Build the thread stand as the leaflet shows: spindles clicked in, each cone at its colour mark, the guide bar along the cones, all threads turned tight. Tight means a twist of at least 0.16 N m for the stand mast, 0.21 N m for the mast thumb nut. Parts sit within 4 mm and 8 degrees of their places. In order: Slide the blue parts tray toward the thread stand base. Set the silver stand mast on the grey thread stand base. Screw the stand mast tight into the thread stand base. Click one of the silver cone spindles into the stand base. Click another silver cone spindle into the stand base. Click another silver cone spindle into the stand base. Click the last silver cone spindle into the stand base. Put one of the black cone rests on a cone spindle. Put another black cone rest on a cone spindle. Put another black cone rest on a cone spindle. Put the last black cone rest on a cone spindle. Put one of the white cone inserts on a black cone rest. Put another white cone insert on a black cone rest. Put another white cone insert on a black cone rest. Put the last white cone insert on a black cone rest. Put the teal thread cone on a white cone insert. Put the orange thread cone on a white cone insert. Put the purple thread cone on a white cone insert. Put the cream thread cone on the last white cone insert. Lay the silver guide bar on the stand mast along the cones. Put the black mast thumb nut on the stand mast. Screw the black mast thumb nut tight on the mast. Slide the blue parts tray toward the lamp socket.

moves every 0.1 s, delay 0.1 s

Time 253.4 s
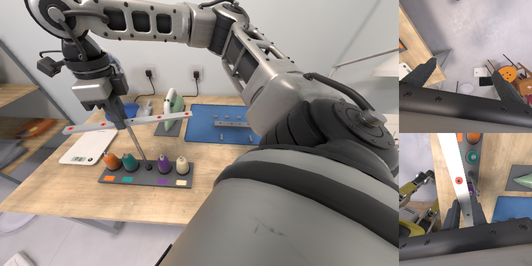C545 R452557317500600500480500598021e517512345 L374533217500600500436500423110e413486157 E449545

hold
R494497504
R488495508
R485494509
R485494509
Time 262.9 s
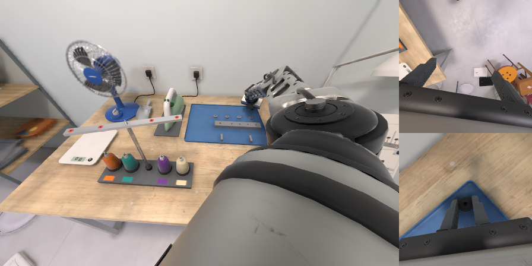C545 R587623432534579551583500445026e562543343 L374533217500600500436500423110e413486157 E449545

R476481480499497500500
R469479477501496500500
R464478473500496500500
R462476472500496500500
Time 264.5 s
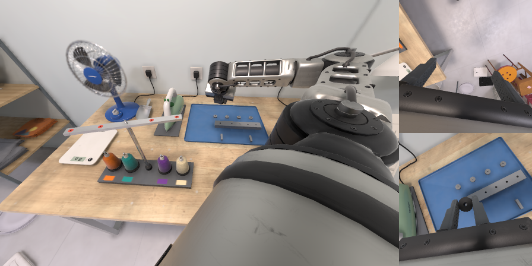C545 R526581385520578559595501468026e585530331 L374533217500600500436500423110e413486157 E449545

R462478471499495499500
R462477471499495500500
R462477470499495500500e470491519 Le500500499
R463477471500495500500
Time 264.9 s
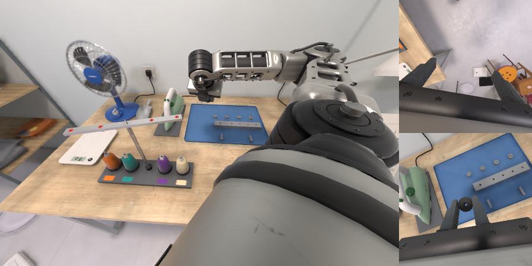C545 R509571372515579560597500475026e575529338 L374533217500600500436500423110e413486157 E449545

R463477472500495500500
R462478471499496500500
R462477470499496500500
R462479470500495500500e454476508
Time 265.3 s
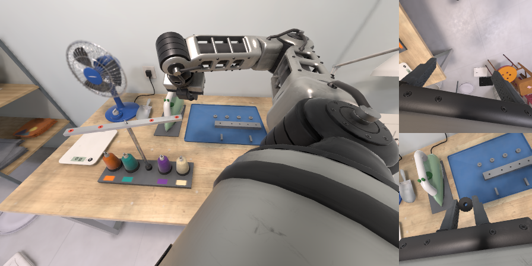C545 R493561359511579560598500482026e558524346 L374533217500600500436500423110e413486157 E449545

R461481470500495500500e455467503
R460485469500496500500e453462497
R460490468500496500500e453461491
R459495468500497500500e452462485
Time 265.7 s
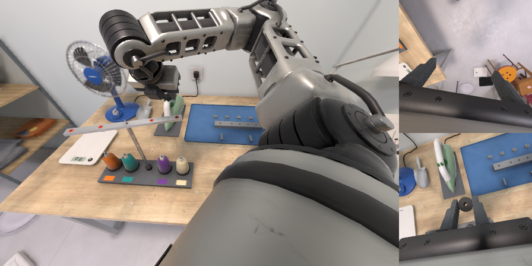C545 R473553344507578562599500489026e532507346 L374533217500600500436500423110e413486157 E449545

R459500467499497500500e451464479
R460503468e454466474
R462504470500498501500e457473472
R469504476500498501500e465487478
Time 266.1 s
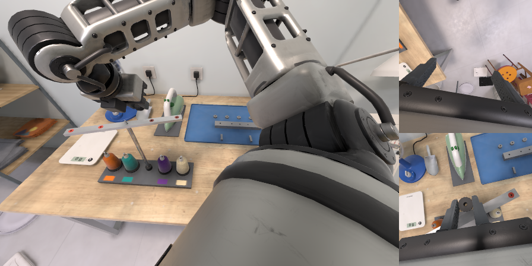C545 R458554332506579562600499492026e516495338 L374533217500600500436500423110e413486157 E449545

R478504482
R488503490499499500500
hold
hold
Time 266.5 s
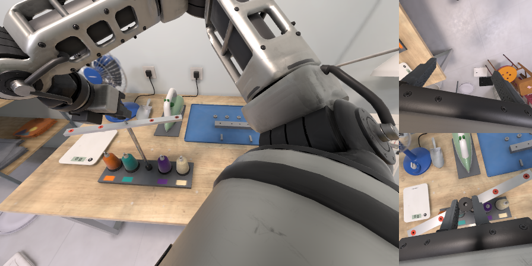C545 R449555325504579561600500493026e504492331 L374533217500600500436500423110e413486157 E449545

hold
hold
R500504501
R500509502
R500511501
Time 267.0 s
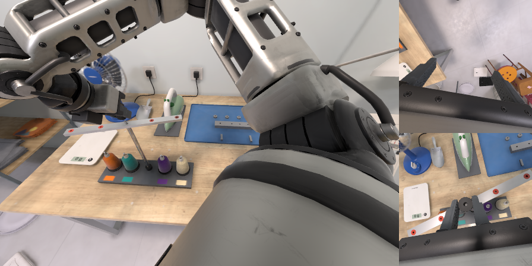C545 R449556325504579561600500494026e503493332 L374533217500600500436500423110e413486157 E449545

R500511500
R500510500
hold
hold
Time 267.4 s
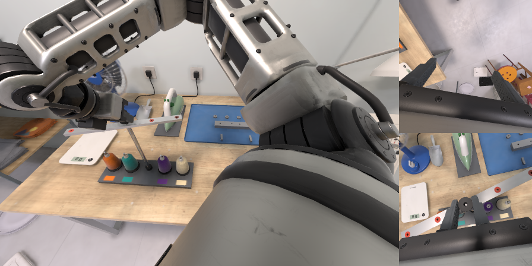C545 R449559326504579562600500493026e502494332 L374533217500600500436500423110e413486157 E449545

R500503501500500500512
hold
hold
R500499500
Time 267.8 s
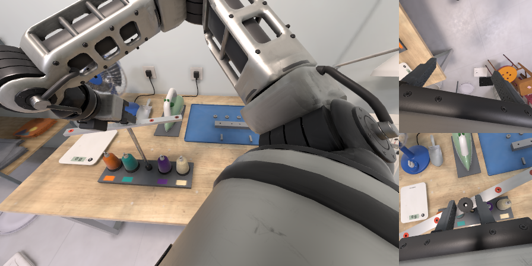C545 R449560326504579562600500493038e502494332 L374533217500600500436500423110e413486157 E449545

R500498500498500500500
R499496500494500501500
R500497500489500501500
R500498500486500501500
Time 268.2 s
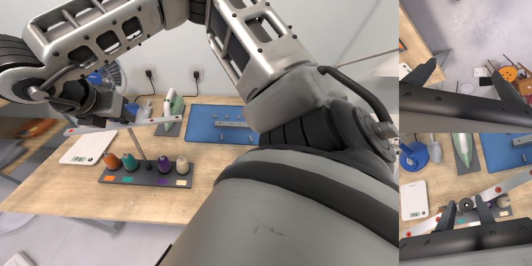C545 R449559326504582556600500494038e504494333 L374533217500600500436500423110e413486157 E449545

R500500500484500501500
R500500500482500501500
R500500500482500501500
R500501500482500501500
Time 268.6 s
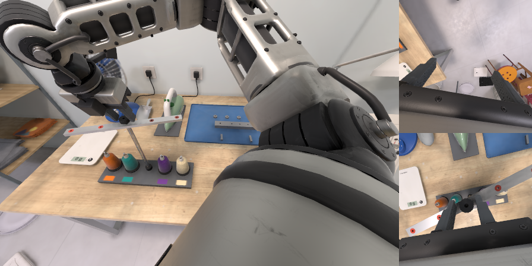C545 R449559326502594534600500493038e511498338 L374533217500600500436500423110e413486157 E449545

R500502498482500501500
R500502498483500501500
R500502498486500501500
R500502498489500501500
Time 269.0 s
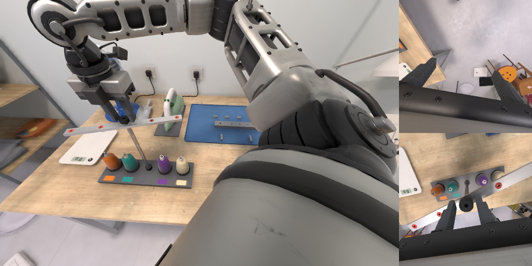C545 R449559325500600508600500494038e517503342 L374533217500600500436500423110e413486157 E449545

R500501498493500500500
hold
hold
hold
R500501500500477500500
